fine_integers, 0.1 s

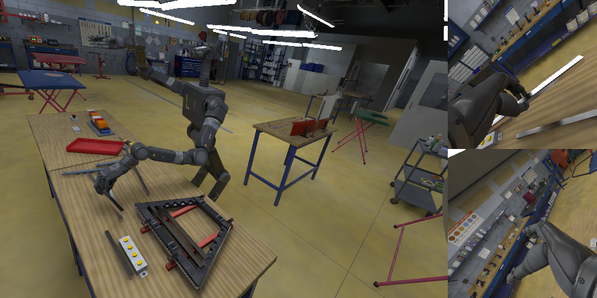R 554 -243 1531, 87 47 -11, 47 -88 -1, 96, tips 15 -12 123, 21 106 124, 4 106 125, -13 107 122, -28 104 102. L 646 370 963, 25 4 -97, -95 -15 -25, 11, tips 14 -37 125, 21 -64 126, 3 -62 126, -10 -40 66, -21 -39 60. Base. Camera 716 1221 1587, -57 -71 -43, -81 56 15
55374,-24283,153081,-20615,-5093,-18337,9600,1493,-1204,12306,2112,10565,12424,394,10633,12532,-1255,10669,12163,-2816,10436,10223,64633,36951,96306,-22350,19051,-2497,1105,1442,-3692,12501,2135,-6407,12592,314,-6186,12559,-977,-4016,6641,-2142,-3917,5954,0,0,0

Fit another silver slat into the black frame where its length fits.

55395,-24247,153070,-20613,-5087,-18348,9600,1492,-1201,12307,2112,10562,12425,393,10631,12533,-1256,10666,12164,-2816,10434,10224,61457,42068,96490,-21873,18884,-3039,0,1451,-4623,12216,2173,-6164,12529,362,-5641,12340,-1030,-4019,6638,-2079,-3916,5975,-5,-16,-1
